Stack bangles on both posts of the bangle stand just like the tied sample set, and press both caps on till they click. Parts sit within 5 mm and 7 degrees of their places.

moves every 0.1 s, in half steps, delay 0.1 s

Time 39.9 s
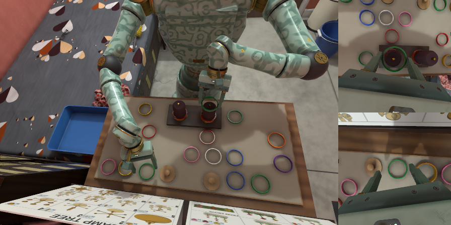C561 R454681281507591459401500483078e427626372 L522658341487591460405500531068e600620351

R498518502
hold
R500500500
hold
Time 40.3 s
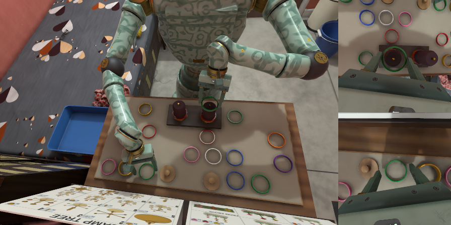C561 R453683281507591459401500483078e427627372 L522658341486591460405499531068e600620351

hold
R498502502 L502512502
R498506502 L502528502
R498510500 L502546500
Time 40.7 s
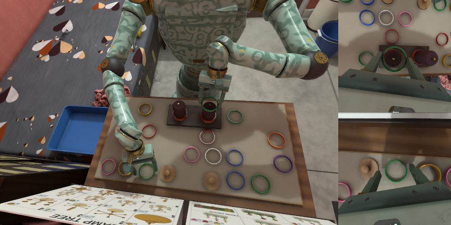C561 R453684281507591459401500483078e427628372 L523661341487591460405500531068e600622352

R500512500 L500556500
R502514502 L500564502
R502512502 L500566502
R500510502 L500558500498500500500
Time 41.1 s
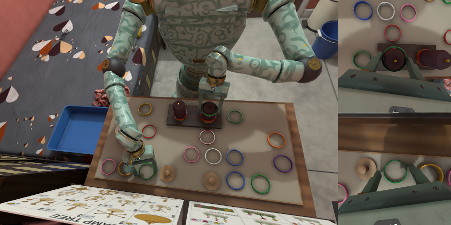C561 R453686281507591459401500483078e428629372 L523672341487591461405500531068e601632356

R500506500 L500542500
R500504500 L500526502
L500514502
hold
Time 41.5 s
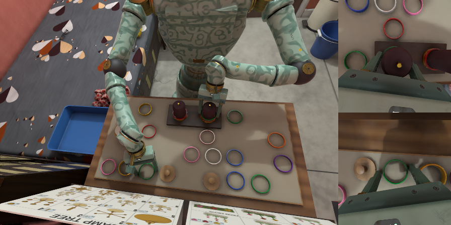C561 R453688281507591459401500483078e429629372 L523680341487591460405500531068e602636358

hold
hold
R498498502498500500486 L500498502500500500511
hold
hold
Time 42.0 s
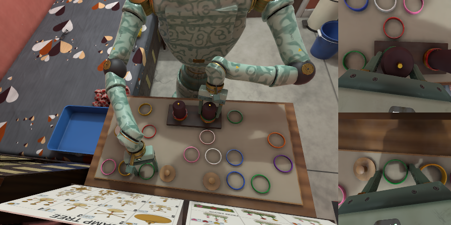C561 R453688281507591458401500483068e428630373 L523680341487591460405500531078e602636358

hold
R502490502 L500490500
R505472505500500500495 L500472500
R513456521 L500450500
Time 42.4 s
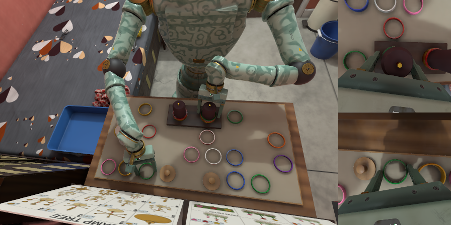C561 R454686281507591458401500483068e427629373 L523678341487591460405500531079e602635357

R524448543 L500428500
R536450566502502500500 L501414492
R547452583 L499408478500502500500
R552456590502502500500e456482522 L500434454502506500500e503464490
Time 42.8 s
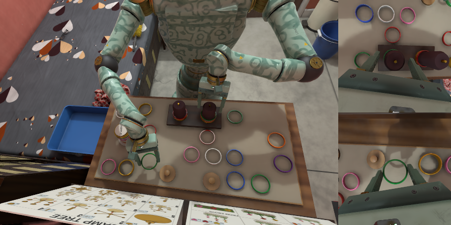C561 R462674296506590457401499484068e418627377 L523659338486590460405500532079e601623352

R554456594502502500500 L503478423500510500500e506506503
R554456594 L502516405500512500500e505536511
R554456594504502500500 L504536399500514500500
R554456594502504500500 L502540401498514500500
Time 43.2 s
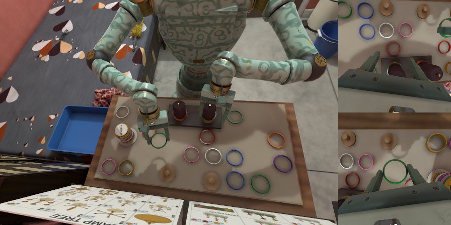C561 R472666313506590457401500486068e411622380 L523662321483591462408499539079e602627354

R554456594502504500500 L502542403498514500500
R554458594 L502546405498512500500
R554460596502502500500 L503554407496512500500
R551468588502502502500 L503558427496510500500
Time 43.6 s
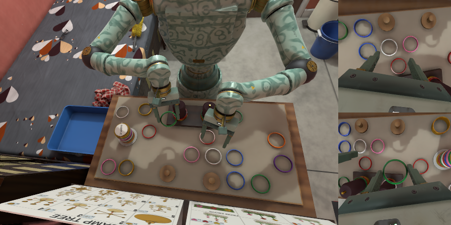C561 R483658332505590457401500488068e412616378 L523672301480591464412500548079e597632354

R544482577502502502500 L503562459
R533496558 L502556486
R521506538502502500500 L500542498
R512508519 L498524500
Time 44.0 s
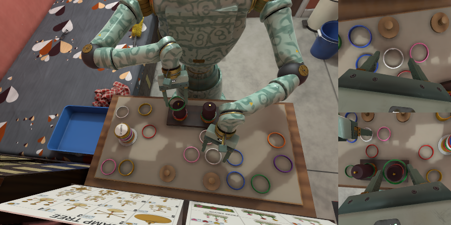C561 R490656344504590458401500489068e416612374 L523683296479591464413500550079e595637356

R505504507 L500510500
L500502502
hold
hold
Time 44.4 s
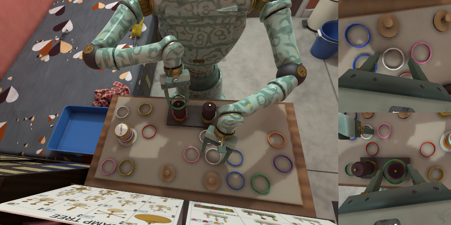C561 R490657345504591458401500490068e416612374 L523684296479591463413500550079e595637356

R500514500 L500504502
R498530500 L502508504
R498546500 L502510504
R500556500 L500512502
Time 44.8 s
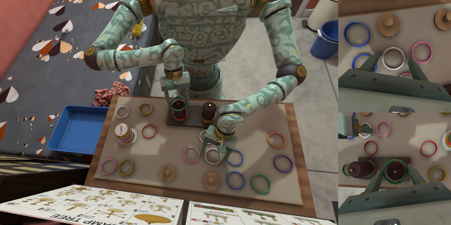C561 R490662345504591458401500490068e416617375 L524686296479591463413500550079e595638357

R500566502 L500514500
R500566502 L500512500
R500556502 L500508500
R500542502 L500506502
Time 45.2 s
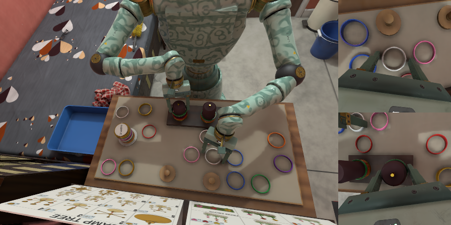C561 R490676345504591458401500490068e416626378 L523688296479591464413500550079e595639357

R500526502 L500504502
R498514502
L500500500
hold
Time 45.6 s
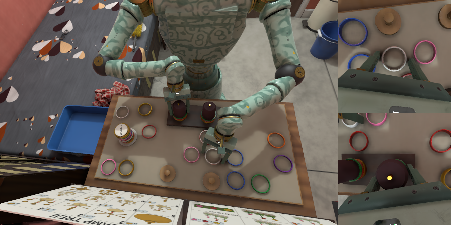C561 R490679345504591458401500490068e416629379 L523689296479591463413500550079e594639357

hold
R502500500500500500510 L500498502500500500486
hold
hold
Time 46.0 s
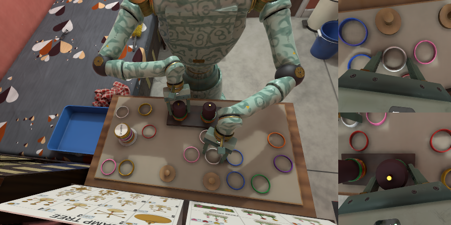C561 R490680345504591458401500490078e416629379 L523689296479591464413500550069e594639357

L500500500
R498496502 L500496500500500500494
R500480502 L500480504
R500460500 L501460510
R498434502 L500444530500496500500
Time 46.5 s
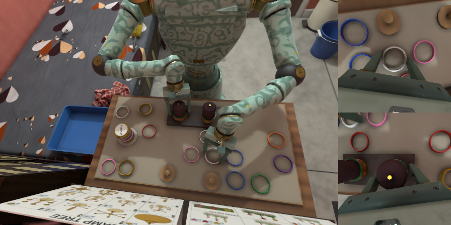C561 R490676345504591458401500490078e416626378 L524685297479591463413500550069e595638357

R492416503e493448489 L498436551500494500500
R478406503 L497432573500492500500
R462406505 L496430585502490500500
R433434508500502500500 L497432591502488500500
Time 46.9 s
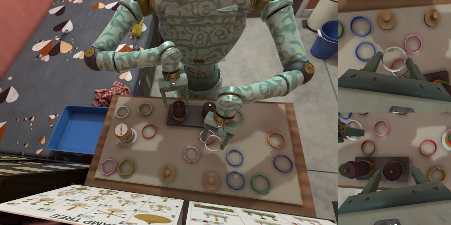C561 R486658346504590458401500490078e412614378 L523671310481590461411500545069e601633356

R408472509500504500500 L497432593502488500500
R393508511 L498438597502486498500
R393526511502504502500 L498444597504486498500
R393534511 L497464589504488498500
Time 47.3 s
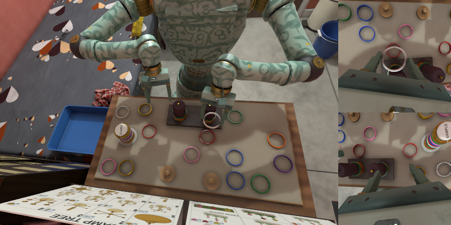C561 R465657348504591458400500492078e395613394 L523658330484590460407500536069e602624353

R395536511500504500500 L499486575502490500500
R393538511 L498502553502494500500
R393538513 L500508532
R395536511498504502500 L500508514502498498500
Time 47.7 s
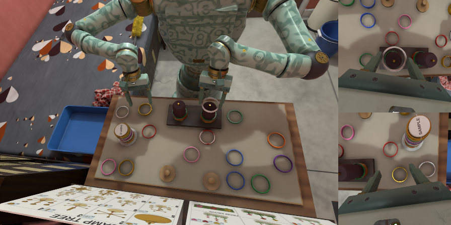C561 R443665350503591458400500493078e384613417 L523657341486591460405500532069e600620351

R395536511
R395538511500504500500
R401542512
R431550509
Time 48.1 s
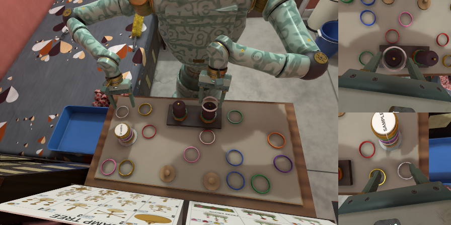C561 R422673352502591458400500496078e381608434 L523658341487591460405500531069e600620351

R462554505
R486546502
R496530502
R500514502 L500498502
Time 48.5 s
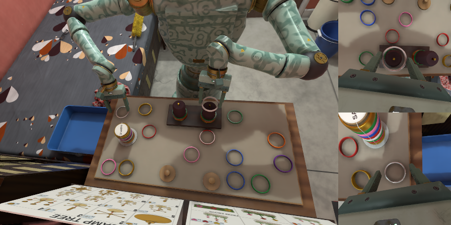C561 R417682353502591458400500496078e381610435 L523658341487591460405500531069e600620351

hold
hold
hold
R505500505 L500512502
R507502509500502500500 L500526502
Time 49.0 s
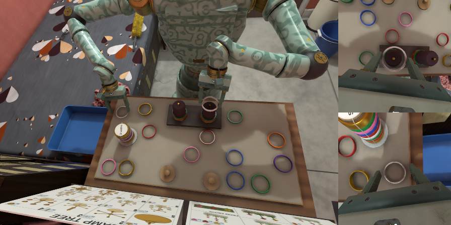C561 R417683353502591458400500496078e381610435 L522658341487591460405500531069e600621351

R505506507 L500542502e504546514
R500508504 L500552502e506554519
R500514500 L500560500e507554521
R500516500 L500560500
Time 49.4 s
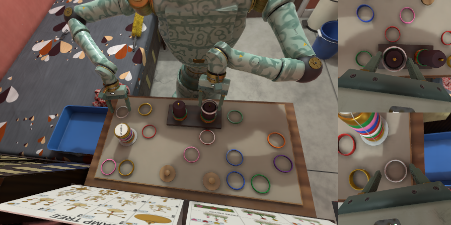C561 R417685354501591458400500497078e381610435 L522667342487591460405500531069e600630355

R500516500 L502552500
R500510500 L500540502
R502506502 L500524502
R500504502 L500512502
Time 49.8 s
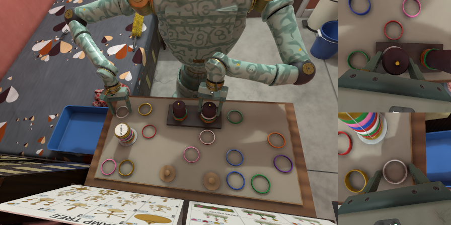C561 R417688354501591458400500497078e381611434 L522678341487591460405500531069e601636358

hold
hold
L500500500
R500498500500500500486 L500500500500500502510
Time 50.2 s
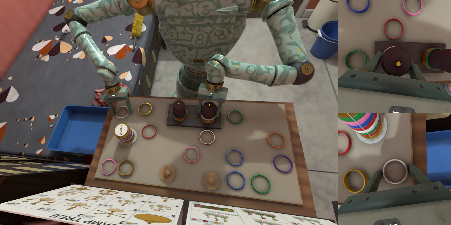C561 R417688354501591458400500497078e381612434 L523678342487591460405500531069e601637358

hold
hold
hold
R502490502498500500495 L500490500
R506472501 L500474500
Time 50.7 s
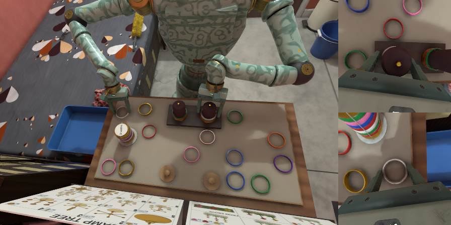C561 R417687354501591458400500497067e381611434 L522678341487591460405499531079e601637358

R524456497 L500454500
R550450494502498500500 L500436498502502498500
R575450491 L498428486506506497500
R593454488500496500500 L496432470511512495500
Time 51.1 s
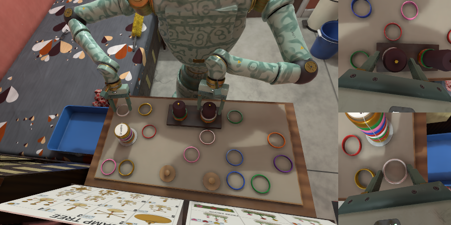C561 R427678353502591458400500496067e382612431 L522666340487591461405500533079e600628354

R603456487e517524423 L495460458517518494500
R605456487500496500500 L492500451521522491500
R605456489 L493534446521524491500
R607456489500496500500 L493548446521524489500
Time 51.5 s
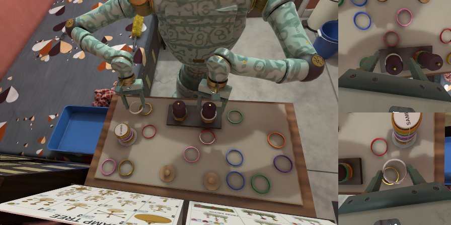C561 R445670351502591458400500494067e386617413 L521663332488596475410500544079e598625352

R607456487 L493554446519524488500
R605456489500496500500 L492558449517524488500e452530502
R605458489 L495562458515518490500
R607458489502498500500 L499562476507510495500
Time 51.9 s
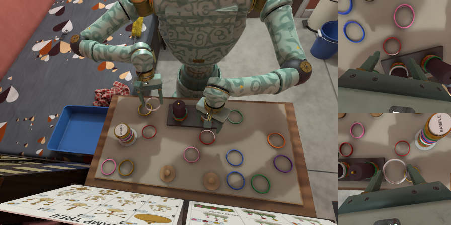C561 R467661348503590457400500492067e399617391 L519675321493599491419500559079e589631352

R599468490502498500500 L501554490502504498500
R586480491500496500500 L500538498
R562494494 L498520502
R538504497 L500510502
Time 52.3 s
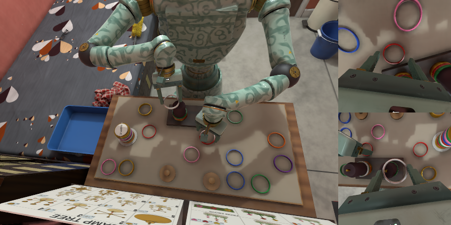C561 R488656345503591458401499490067e414613376 L519685319494600494421500561079e587635354

R520508500
hold
hold
hold
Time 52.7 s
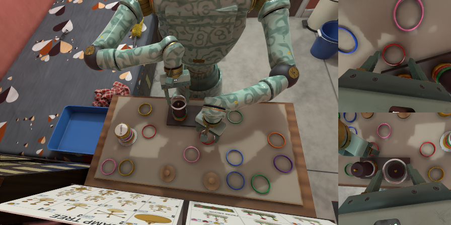C561 R490657345504591458401499490067e417614374 L519685319494600493421500561079e587636354

R498510502 L502502500
R498524502 L502506500
R498542502 L502510500
R500552502 L500512500500502500500
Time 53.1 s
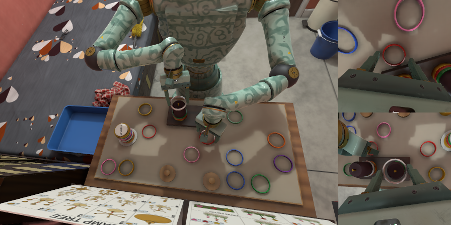C561 R490660345504591458401500490067e416618375 L520686318494600493421500561079e587636355

R500560502 L500512500
R500560502 L500512502
R500552502 L500510502
R500540502 L500508502
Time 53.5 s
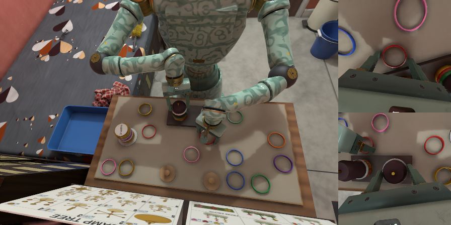C561 R490673345504591458401500490067e417626378 L520689318494600493422500562079e587638355

R500524500 L500504500
R498512500 L500502500
hold
R500500502 L500500502
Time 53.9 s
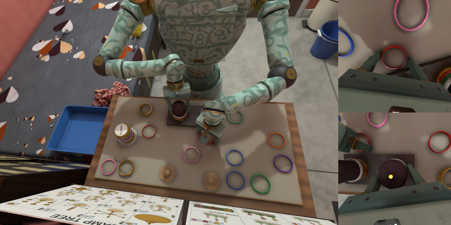C561 R490677345504591458401500490067e416629379 L520690318494600493422500562079e587638355

hold
R500498502500500500511 L500500500500500500486
hold
R500500500
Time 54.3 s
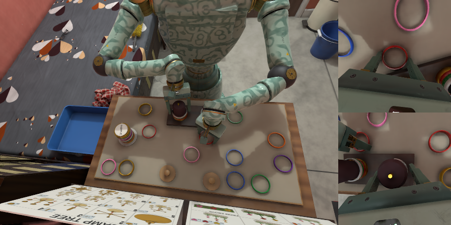C561 R490677346504591458401500490078e416629379 L520690318494600493422500562068e587638355

L500498502
R502490500 L500490502500500500494
R500472502 L502474502
R498448500 L500452504500498500500
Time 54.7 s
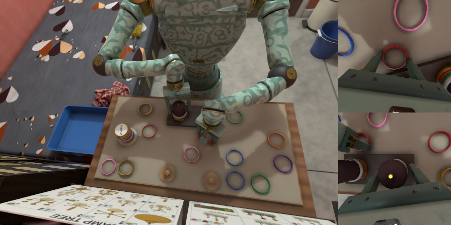C561 R490675345504591458401500490078e416627378 L520688318494600493422500562068e587637355

R496430499500502500500 L501434510500496500500
R487418494500506500500 L502420518500494500500
R472412485500514500500 L503412526500490500500
R453428476500522500500 L504408534502486500500
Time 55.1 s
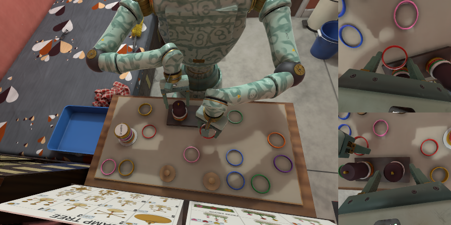C561 R487659344502590457400500495078e414615376 L520672321494600492419500558068e590628351

R438464469502530500500 L505408542502482500500
R427502463502536500500e469498524 L507422554502478498500
R423530461500538502500e471520526 L509444569502472498500
R421548461498536502500 L509470575502470500500
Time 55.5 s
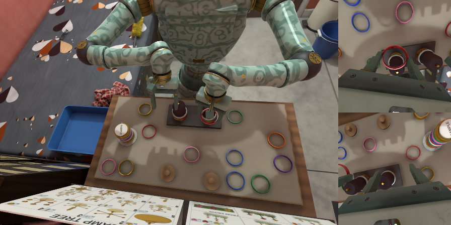C561 R473657336492591459402500518078e408613380 L521656332496600491411500545068e594615348

R423558463500536500500 L510494565502474500500
R425564465500536500500 L508510545502482500500
R427568465498536502500 L503518526502490500500
R442568473498528502500 L499516512502496500500
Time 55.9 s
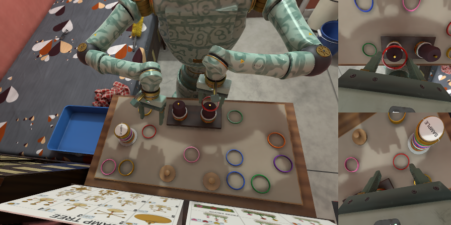C561 R457670329482591462410500543078e405619385 L523657342497600491405500532068e596612349

R464566484500516500500
R485554494498508500500
R496538499498502500500
R500522500
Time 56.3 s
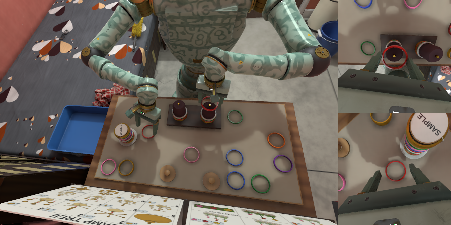C561 R452682326479591464414500550078e405625387 L523658342497600492405500531068e596613349

hold
hold
hold
R502502502 L502512502
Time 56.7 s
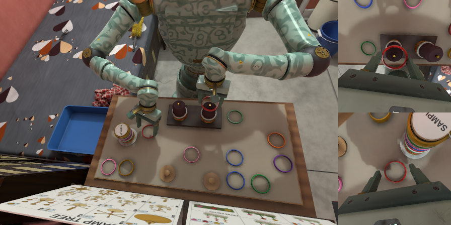C561 R452683326479591464413500550078e405626387 L523658342497600492405500531068e596613349

R504508501 L504524500
R504512501 L504538500
R502512500 L502546500
R500512500 L500552502e499548512
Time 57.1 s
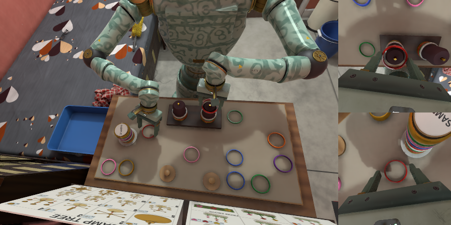C561 R452685326479591463413500550078e406627387 L523666342497600492405500531068e597618350

R500512502 L500554502
R500510502 L500546500
R502508502 L500534500
R500504500 L500520500
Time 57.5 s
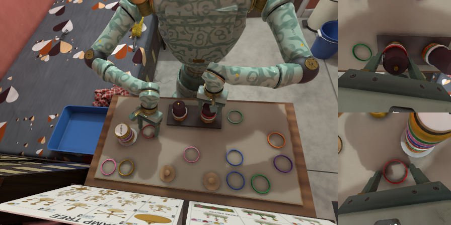C561 R452688326479591464413500550078e406628388 L523675342497600492405500531068e597627352

R500502500 L500512502
hold
hold
hold
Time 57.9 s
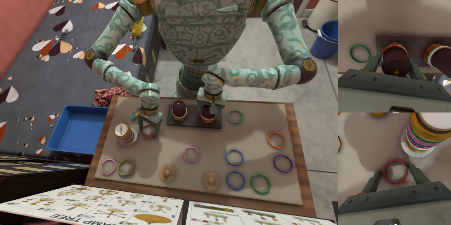C561 R452688326479591464413500550078e406628388 L523677342497600492405500532068e597628353

R500498502500500500486 L500498500500498500510
hold
L500500502500500500500
L500500502
R502488500500500500496 L500488502
